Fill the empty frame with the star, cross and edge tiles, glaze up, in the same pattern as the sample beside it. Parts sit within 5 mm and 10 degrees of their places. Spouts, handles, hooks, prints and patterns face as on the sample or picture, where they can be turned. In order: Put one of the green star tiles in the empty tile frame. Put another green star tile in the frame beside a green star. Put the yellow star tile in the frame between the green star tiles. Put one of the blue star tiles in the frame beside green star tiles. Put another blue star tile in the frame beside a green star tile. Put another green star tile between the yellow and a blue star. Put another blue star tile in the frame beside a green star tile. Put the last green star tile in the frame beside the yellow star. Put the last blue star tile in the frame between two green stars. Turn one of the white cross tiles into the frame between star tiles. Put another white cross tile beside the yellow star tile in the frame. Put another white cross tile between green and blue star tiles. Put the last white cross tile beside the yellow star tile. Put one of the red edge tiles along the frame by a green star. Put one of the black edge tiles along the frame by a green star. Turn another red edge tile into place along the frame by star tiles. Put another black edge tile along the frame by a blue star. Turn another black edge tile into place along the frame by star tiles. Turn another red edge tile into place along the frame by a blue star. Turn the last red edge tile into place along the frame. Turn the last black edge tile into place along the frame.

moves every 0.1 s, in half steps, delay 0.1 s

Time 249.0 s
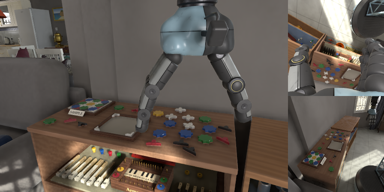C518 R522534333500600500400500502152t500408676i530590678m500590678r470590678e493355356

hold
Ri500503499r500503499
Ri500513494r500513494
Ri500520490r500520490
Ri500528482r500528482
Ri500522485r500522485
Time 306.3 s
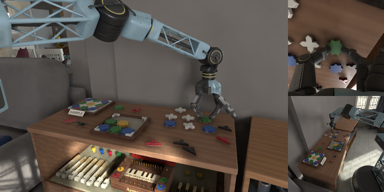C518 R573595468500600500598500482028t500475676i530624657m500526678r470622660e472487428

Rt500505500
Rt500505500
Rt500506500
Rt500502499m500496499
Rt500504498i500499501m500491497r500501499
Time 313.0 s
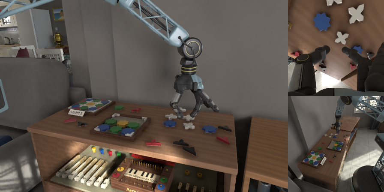C518 R555585446499600500595501530034t500470676i530624658m500528678r470625657e457451432

R604510489502488498500
R576510493502490498500
R550508495502494498500
R524504498
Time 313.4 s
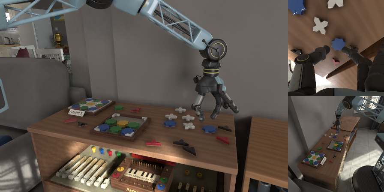C518 R569586444499600500593501536034t500470676i530624658m500528678r470625657e469462425

hold
hold
hold
hold
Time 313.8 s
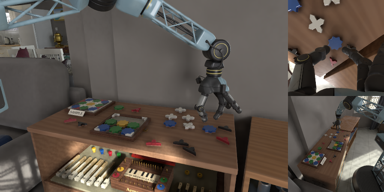C518 R570587444500600500593500536034t500470676i530624658m500528678r470625657e470462425

R500512500500504500500
R500524500500508500500
R502534500500508500500
R502532502500506500500
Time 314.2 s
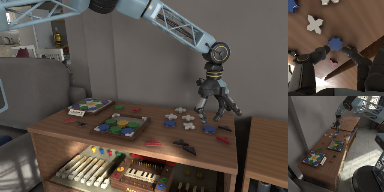C518 R570591444500600500595500532034t500470676i530624658m500528678r470625657e471465425

R500526500500504500500
R500520500t500502500m500498500
R500510500t500505500m500495500
R500504500m500495500
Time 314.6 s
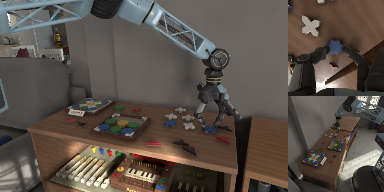C518 R570595444500600500595500530031t500472676i530624658m500526678r470625657e471469425

Rt500505500m500495500
Rt500505500m500499500
Rt500502499i500501499m500495498
Rt500505498i500498502m500490497r500497503
Rt500508497i500494505m500484495r500492506
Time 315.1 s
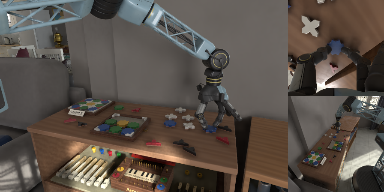C518 R570595444500600500595500530027t500475676i530623658m500525679r470625657e471469425

R500490500i500490508m500485495r500491508
R498478500i500490508r500492506
R484462505i500493505r500492506
R467458510500502500500i500497502r500492506e463460520
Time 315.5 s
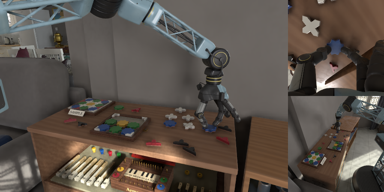C518 R570593444500600500595500530027t500474676i530611668m500524679r470615665e470465425

R437462522500506500500t500508497i500498501m500487495r500492505
R412474530500508500500i500497502m500485495r500492505
R390486537500508500500i500496502
R380494540498508500500i500495503r500494503
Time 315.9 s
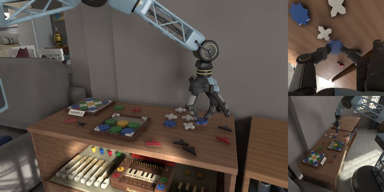C518 R553586450500600501597499526027t500474676i530607670m500524679r470605672e457453432

R375500542498510500500t500509497r500495503e409456542
R373500543498510502500i500496502m500486495r500495502e408460538
R372498541500510502500r500496502e410462532
R374498540500510502500
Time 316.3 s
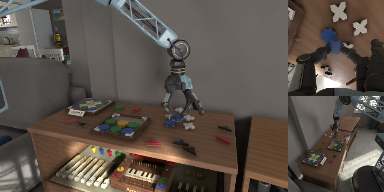C518 R530586458500600500598499519027t500474676i530603673m500524678r470600674e438444440

R375500542498510502500i500497501r500496501
R373500545498508502500i500496502r500497501
R373500543498508500500e407474520
R374498540500510500500i500496502r500499501e405478518
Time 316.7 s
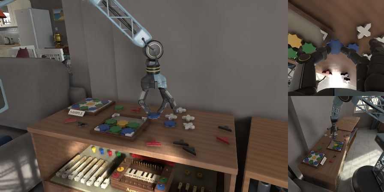C518 R501586468501600500599499512027t500474676i530598675m500524678r470595676e419437444

R374500540500510502500e407482514
R376504540500510502500e411486512
R386506538500508502500
R398508535500508500500
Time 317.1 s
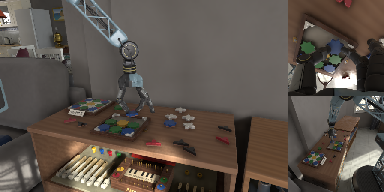C518 R478586475500600500600500505027t500474676i530596676m500524678r470595677e400434447

R425510525
R451508517498504502500
R478504505
R494502500500500502500
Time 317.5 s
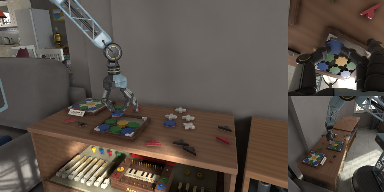C518 R464588480500600500600500502027t500474676i530596676m500524678r470595677e392434448

hold
hold
R502500500
R502502500500500498500
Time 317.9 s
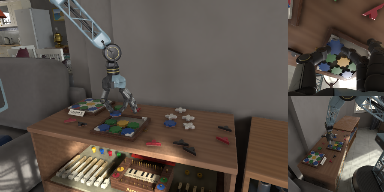C518 R464588480500600500600500502027t500474676i530596676m500524678r470595677e393433448

R504506500500502496500
R502510500
R500510500
R500508500
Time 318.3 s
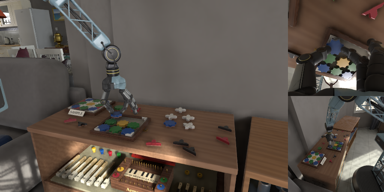C518 R464590480501600500600499501027t500474676i530596676m500524678r470595677e392435448

R500508500
R500508500
R500510500
R500508500
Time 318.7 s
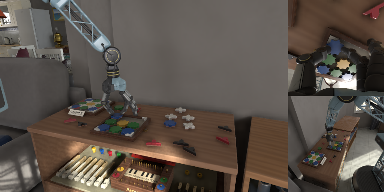C518 R465592480501600500600499501027t500474676i530596676m500524678r470595677e393436449

R500508500
hold
R498502500
hold
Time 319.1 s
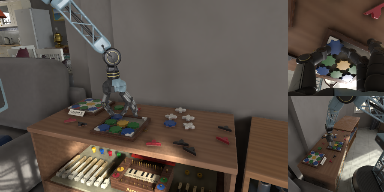C518 R465593480501600500600499501027t500474676i530596676m500524679r470595677e393437449

hold
R500500500t500508497i500502499m500487495r500503498
R500498500t500504498i500513492m500493497r500514492
Rt500499500i500517490m500499499r500517491
Rt500498500i500525483m500502500r500522487
R500492500t500497500i500519487m500502500r500518487
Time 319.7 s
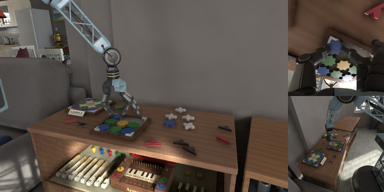C518 R465593480501600500600499501027t500474676i530612667m500524678r470612668e393437449

R500484502500502500500
R499474510500510500500t500499500i500505496r500508493e482494497
R497468522500520502500t500498500m500502500e474500500
R497470542500538502500r500502498e466514508
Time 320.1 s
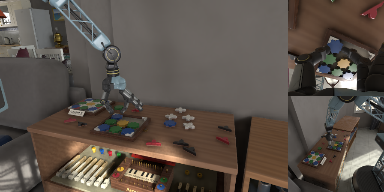C518 R464588482501600500600499494032t500471676i530624657m500526678r470624657e390435449

R496478558500554502500m500501500e463530516
R495488571500566502500e463544522
R493494575500570500500e466552524
R493498577502572500500e470556524
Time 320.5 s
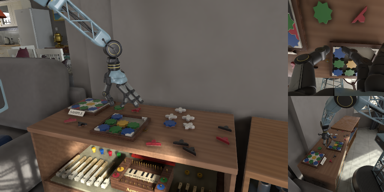C518 R463585495500600499588500452034t500470676i530625657m500527678r470624657e383444453

R493500577502574500500e476558524
R495504574502570500500e481558521
R495506571502566500500e491556521
R496506556500554500500e495546514
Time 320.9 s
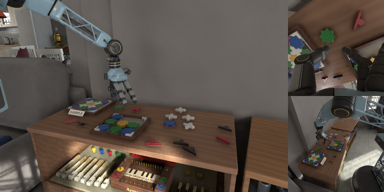C518 R462586511500600500553500415034t500470676i530625657m500527678r470624657e379456458

R497504540502538500500e497532510
R497504522502522500500
hold
hold
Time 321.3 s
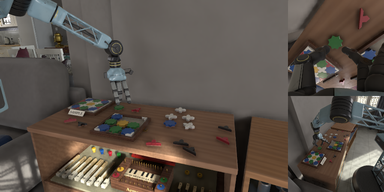C518 R462586517500600500536500407034t500470676i530625657m500527678r470624657e378461459

hold
R502512498500502500500
R502524498500504500500
R504534500
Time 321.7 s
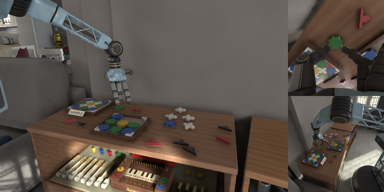C518 R462590516500600500534500406034t500470676i530625657m500527678r470624657e378462459

R502534500500502500500
R500528500
R500522500t500501500m500498500
R500512500t500505500m500495500
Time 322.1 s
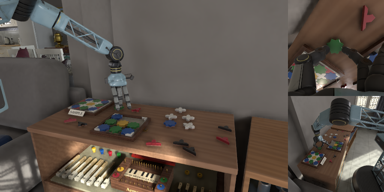C518 R462595517500600499534499406034t500470676i530625657m500527678r470624657e380466460

Rm500495500
Rm500495500
Rt500505500m500494500
Rt500505500m500499499
R500498500t500502499m500496498
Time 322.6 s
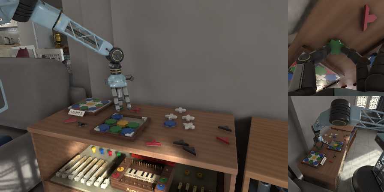C518 R462595517500600500534500406027t500474676i530625657m500524679r470624657e380466460

R500490500t500504498i500498502m500491496r500497503
R502480498t500507497i500494505m500485495r500493506
R502482498t500509497i500491508m500484495r500493506
Ri500491507r500492506
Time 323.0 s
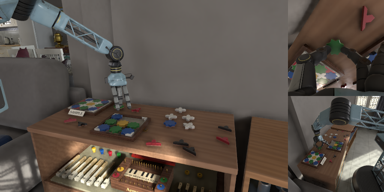C518 R462592516500600500534500406027t500474676i530620662m500524678r470619661e380464460

Ri500492506r500492506
Ri500492506r500492506
R500496498i500492505r500492505
R503484490500502500500i500492505r500492505
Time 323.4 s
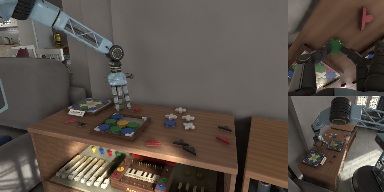C518 R462592516500600500534500406027t500474676i530610669m500524678r470610668e380464460

R510472475500506500500i500495503r500492505
R519468451500510500500i500494503r500492505e495466490
R525474430500514500500i500495503r500492505e497466490
R530484416500518500500e503466490
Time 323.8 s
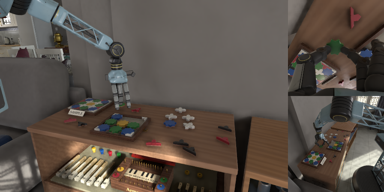C518 R466587507500600500527500404027t500474676i530602673m500524678r470601674e379458458

R536490405500522500500i500496502e511466489
R538498401500522502500e517472491
R538502401498520500500
R534506410498518500500i500498501r500500499
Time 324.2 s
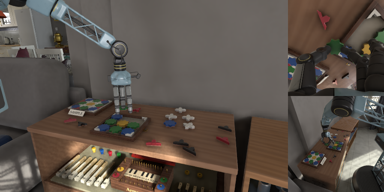C518 R473586487500600501512501401027t500474676i530598675m500524678r470598676e382451456

R529508422498516500500
R522508442498514500500
R515510461498508500500i500499500r500497501
R507506482500504500500
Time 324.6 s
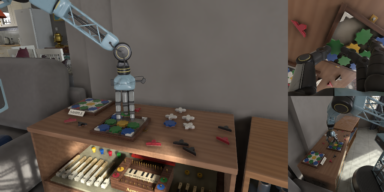C518 R478588474500600500503500400027t500474676i530596676m500524678r470596675e387449455

hold
R500498500i500498500
hold
hold
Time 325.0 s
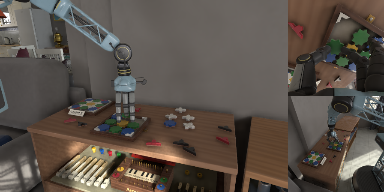C518 R478588474500600500502500400027t500474676i530594676m500524678r470595676e387449455

hold
R500502500498500500500e492510505
R502504498496500500500
R502508498
R500510498
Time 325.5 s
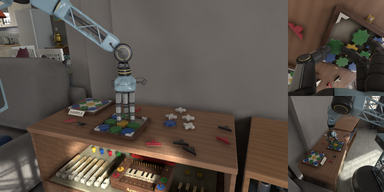C518 R478589473500600499502499400027t500474676i530594676m500524678r470595676e387451456

R500510500
R500510500
R500508500
R500508500
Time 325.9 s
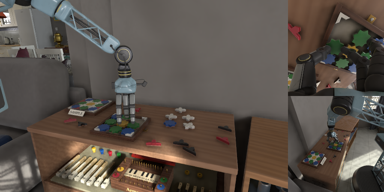C518 R478591473500600498502498400027t500474676i530594676m500524678r470595676e387452456

R500508500
R500510500
R500508500
hold
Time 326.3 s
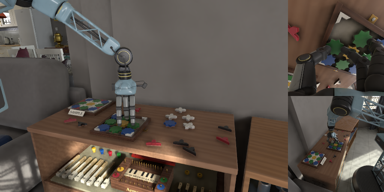C518 R478593473500600499502499400027t500474676i530594676m500524678r470595676e388453457

hold
R500500500t500508497i500503499m500486495r500503499
R500498500t500504498i500512494m500493497r500514493
Rt500499500i500522488m500500499r500521488
R500496500t500498500i500521487m500503500r500516490
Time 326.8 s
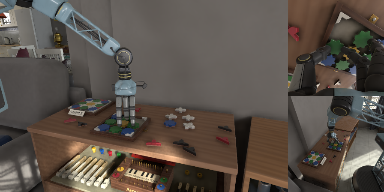C518 R478593473500600499502499400027t500473676i530605671m500523678r470606671e388453457

R500490500i500516489r500516489
R500482498i500512491r500513490
R505472488m500501500
R510464475t500498500m500501500
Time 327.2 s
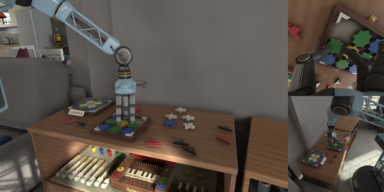C518 R478591473500600499502499400031t500472676i530622659m500526678r470622659e387451456

R519466455502500500500m500501500e507468487
R524474438502502500500
R527486430m500501500
R528494432
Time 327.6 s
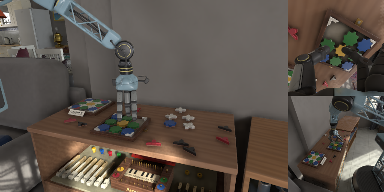C518 R482584463500600500501500400033t500470676i530625657m500527678r470625657e391444453

R521500447500500500500
R514502465
R505502484
hold
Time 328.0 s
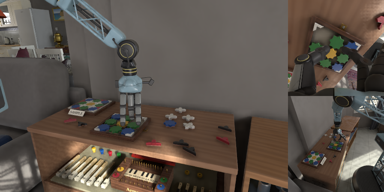C518 R486584453500600500501500400034t500470676i530625657m500527678r470625657e396442452

R500500500
hold
R500502500
R498512500e496514506
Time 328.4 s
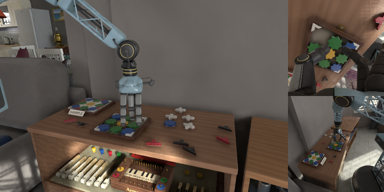C518 R486585453500600500501500400034t500470676i530625657m500527678r470625657e396442452

R498522500
R500532500
R500532500
R498530498
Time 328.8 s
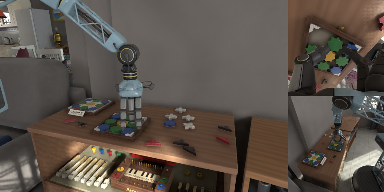C518 R486590453500600500501500400034t500470676i530625657m500527678r470625657e397446454

R498520500t500502500m500498500
R500512500t500505500m500494500
hold
R500502500t500505500m500494500
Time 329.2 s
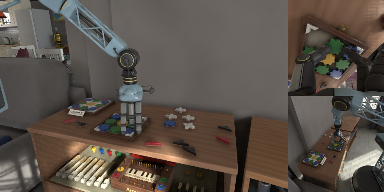C518 R486593453500600500501500400028t500473676i530625657m500524679r470625657e398448454

Rt500505500m500499499
Rt500502499m500495498
Rt500505498i500497502m500490496r500498502
Rt500508497i500493506m500485495r500493506
R502500500t500509497i500493506m500484495r500491508
R504500502498500500500i500492506r500491507
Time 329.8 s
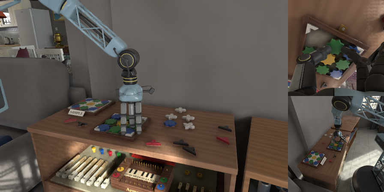C518 R486593453500600500501500400027t500474676i530621660m500524678r470621660e398448454

R504500502i500492506r500492506
R504500502498500500500i500492506r500492505
R502500502498500500500i500492505r500497502
Ri500492505
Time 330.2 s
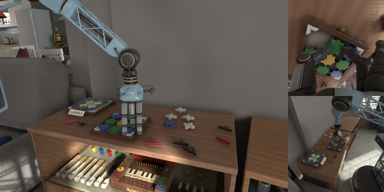C518 R487593453500600499501499400027t500474676i530612667m500524679r470607671e398449454

Ri500492505r500503498
Ri500492505r500503498
Ri500493504r500504497
Rt500506498i500502499m500489496r500505496
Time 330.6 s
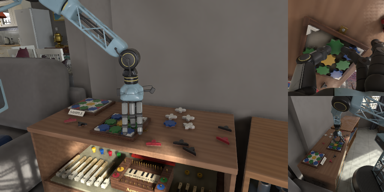C518 R487593453500600499501499400027t500474676i530602673m500524679r470605672e398449455

R500498500t500502499i500513491m500496498r500514490
Rt500499500i500520486m500501499r500514490
R500498500t500498500i500516489m500502500r500520484
R500492500i500513490r500511490
